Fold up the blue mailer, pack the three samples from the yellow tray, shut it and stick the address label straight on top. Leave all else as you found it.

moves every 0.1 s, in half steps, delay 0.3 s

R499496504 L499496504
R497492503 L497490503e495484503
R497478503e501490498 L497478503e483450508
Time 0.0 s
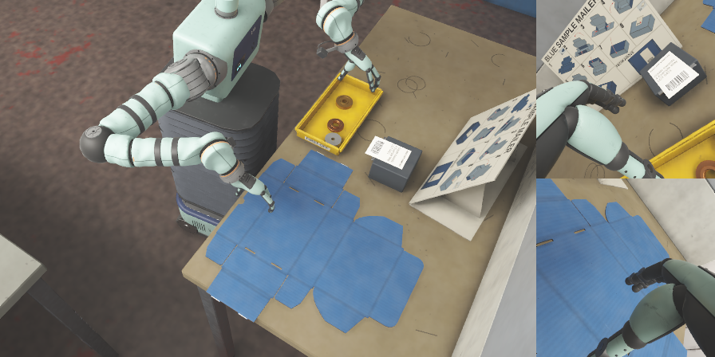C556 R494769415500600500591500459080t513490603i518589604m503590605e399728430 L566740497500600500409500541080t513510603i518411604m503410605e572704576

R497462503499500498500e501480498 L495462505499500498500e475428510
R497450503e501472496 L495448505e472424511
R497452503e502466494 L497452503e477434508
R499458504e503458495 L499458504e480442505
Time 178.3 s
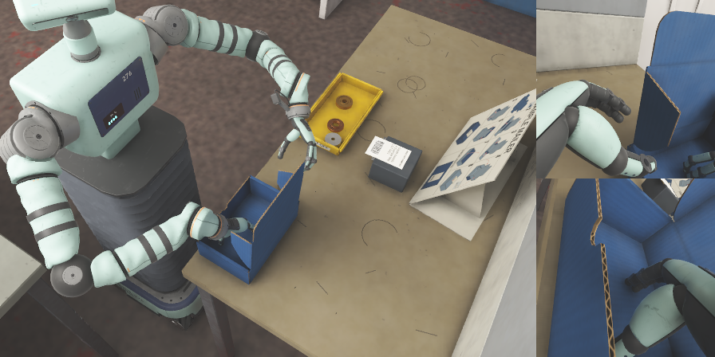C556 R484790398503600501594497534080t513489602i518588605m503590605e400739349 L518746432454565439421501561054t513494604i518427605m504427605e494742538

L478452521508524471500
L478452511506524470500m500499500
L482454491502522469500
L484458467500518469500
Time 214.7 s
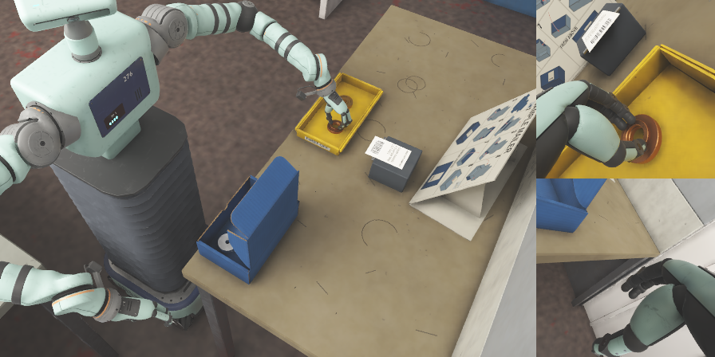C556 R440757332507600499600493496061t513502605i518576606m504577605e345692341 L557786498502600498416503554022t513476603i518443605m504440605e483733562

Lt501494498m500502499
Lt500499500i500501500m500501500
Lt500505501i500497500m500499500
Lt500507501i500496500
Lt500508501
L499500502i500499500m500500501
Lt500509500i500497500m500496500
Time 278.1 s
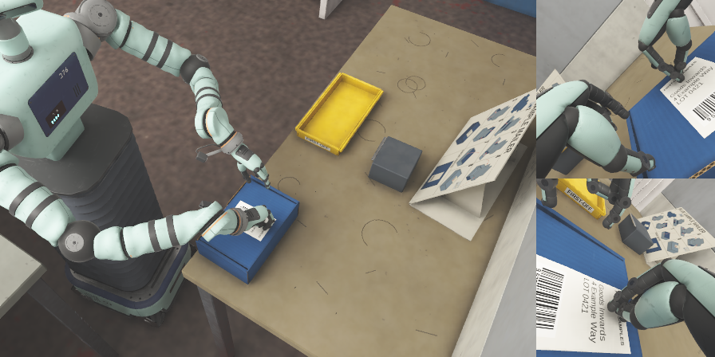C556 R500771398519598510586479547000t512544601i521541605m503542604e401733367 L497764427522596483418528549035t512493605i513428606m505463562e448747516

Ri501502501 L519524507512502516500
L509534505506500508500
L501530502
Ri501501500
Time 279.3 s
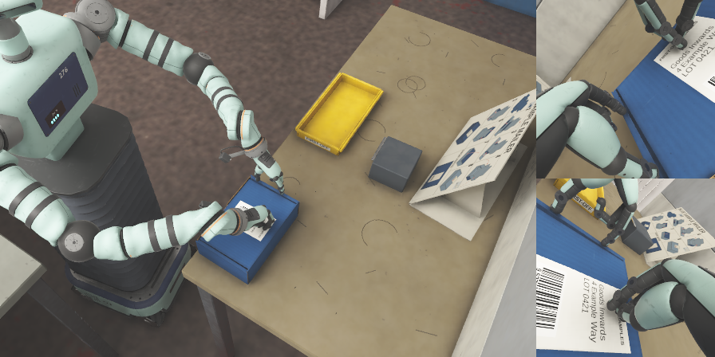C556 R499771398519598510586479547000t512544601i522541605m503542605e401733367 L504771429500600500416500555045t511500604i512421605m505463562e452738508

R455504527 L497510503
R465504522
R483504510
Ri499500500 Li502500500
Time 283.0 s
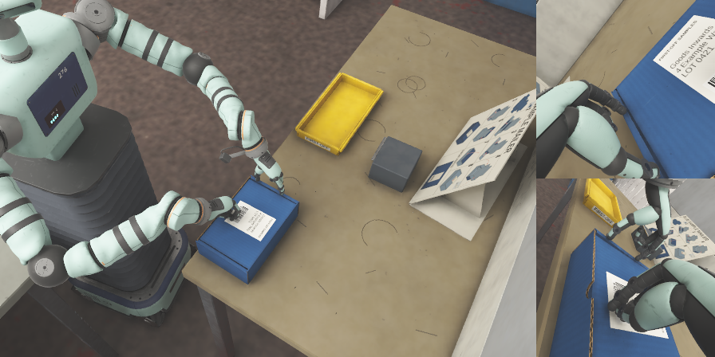C556 R478772405519598510586479547000t512543601i521542605m503542604e386740355 L504771429499600501416499555045t512500604i512421605m505464563e452737507

R484430473502502501500t496486503i501507501m500507501 L499460502e511476499
R477456463m500506502 L497456505i500499500
R476470458500502500500t497484502i501509501m499509501 L497456510500502500500
R476476456500502500500t500494500i500503500m500503500 L503458513498504499500
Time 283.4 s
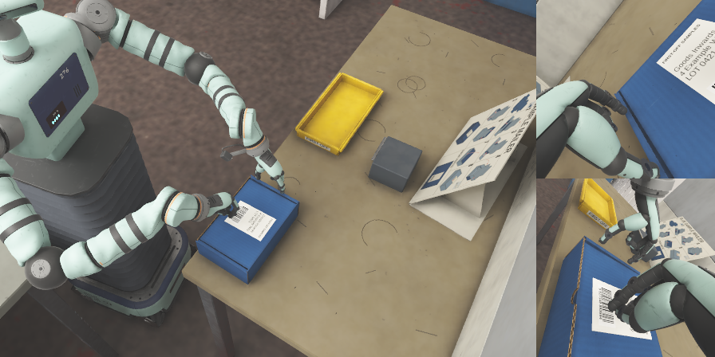C556 R477763403519598510586479547000t511542601i521543605m502542605e386736352 L505768429498600502416497555044t512500604i513422606m505464563e453736507

R479480455t501493500i498507500m501507499 L507464519497504497500
R481482456500502500500t502498501i499502500m501503500 L512470526497504495500t500501500
R480482457t502493501i498507500m501507500 L515474531495504495500
R480480457500502500500t502497501i499503500m500503500 L513474530495506495500i499499500
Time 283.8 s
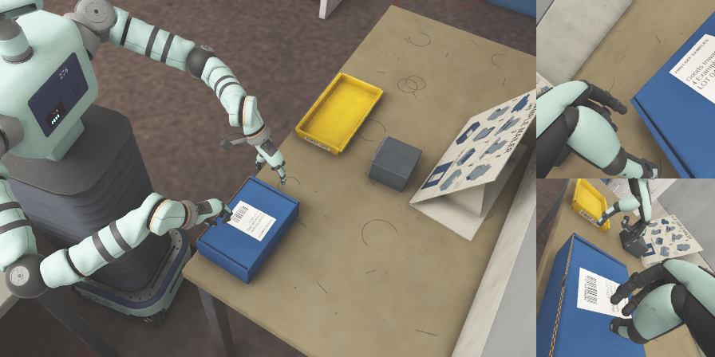C556 R473758394519598510586479545011t508527603i522551606m502550606e380731346 L505760430498600501417498556045t512500604i513421606m505464563e455732508

R478480457502502499500t502493500i498507500m500507500 L513476530495506495500
R478478457502502499500t501499500i499502500m500502500 L514476533495506495500i500499500
R478480457500502500500t501494500i499506500m500506500 L514476533497506495500
R480480457500502500500t501499500i499502500m500501500 L515476531497504495500t500501500
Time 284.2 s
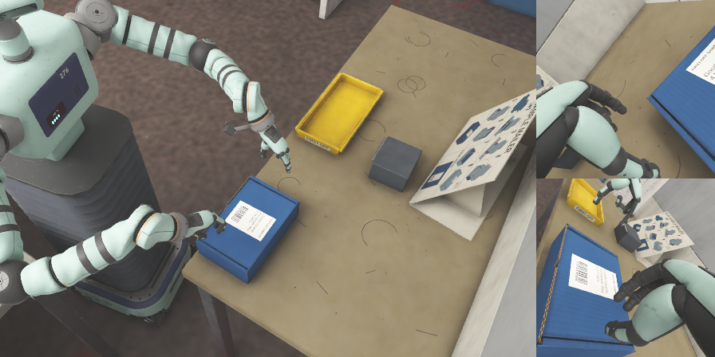C556 R468754383519598510587478544022t511521604i520556606m503557606e374728341 L509754437503600498420503559046t512501604i513420606m505464563e456731514

R480480457500502500500t501493500i499507500m500506500 L515476531495504495500
R478480457500502500500t501499500i499501499m500501499 L515476531495506495500i500499500
R478480457500502500500t501494500i500506499m501506499 L515476531495506495500
R480482459500502500500t500494500i500506500m501506500 L513478530495506495500
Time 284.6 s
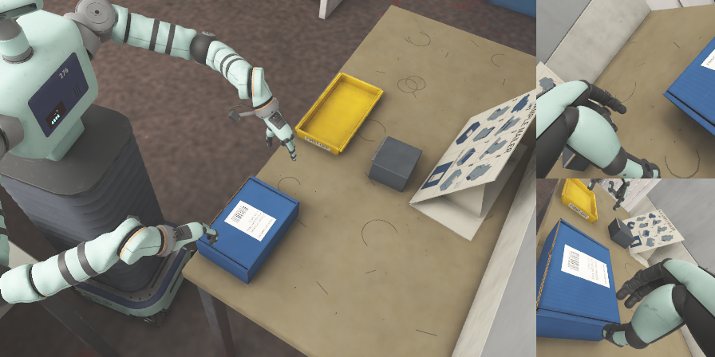C556 R464750373520597511588477543031t512517604i518561606m503561606e367724337 L513749443506600495422508562047t512501604i513420606m505464563e456730521

R488488476500502500500t500494500m500506500 L507486520
hold
hold
hold
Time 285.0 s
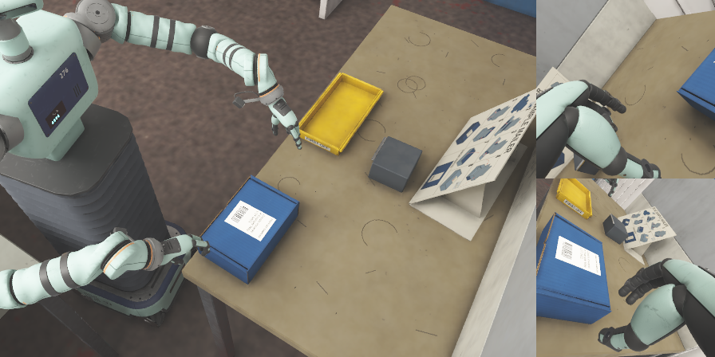C556 R460746364521597511588477541042t513512604i518567605m504567605e361721334 L516745449510599491425513565048t512502604i513419606m505464563e456729526

hold
hold
L496496501
L496498501
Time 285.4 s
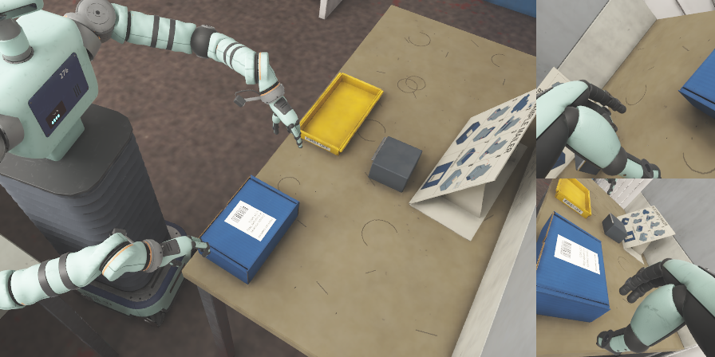C556 R460746363521597511588477541048t512509604i518570605m503570605e360721334 L516745449510599491425513565048t512502604i513419606m505464563e456729527

R498496501
hold
hold
hold
hold
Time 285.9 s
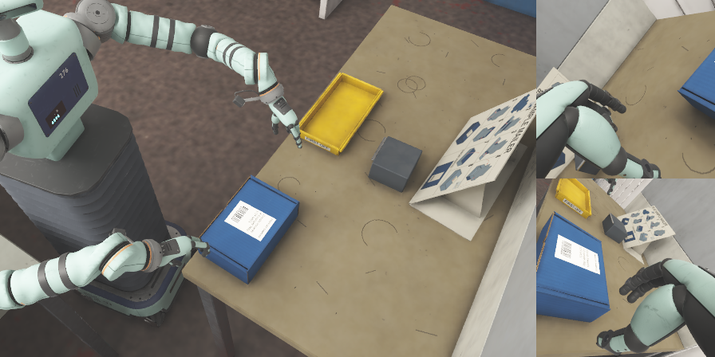C556 R460746363521597511588477541048t512509604i518570605m503570605e360721334 L516745449510599491425513565048t512502604i513419606m505464563e456729527

hold
hold
hold
hold
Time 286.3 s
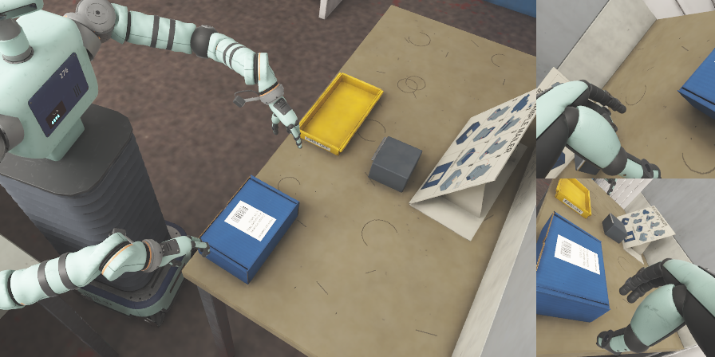C556 R460746363521597511588477541048t512509604i518570605m503570605e360721334 L516745449510599491425513565048t512502604i513419606m505464563e456729527

hold
hold
hold
hold
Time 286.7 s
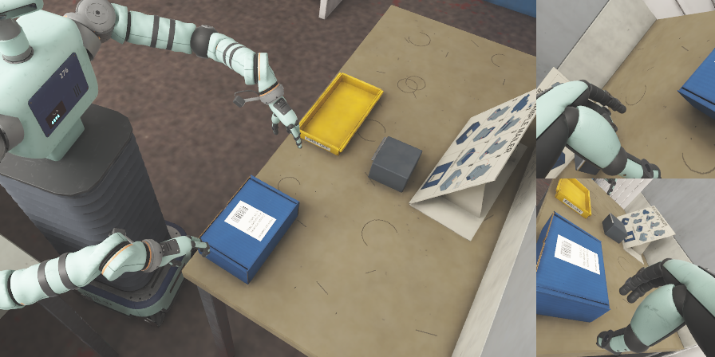C556 R460746363521597511588477541048t512509604i518570605m503570605e360721334 L516745449510599491425513565048t512502604i513419606m505464563e456729527

done
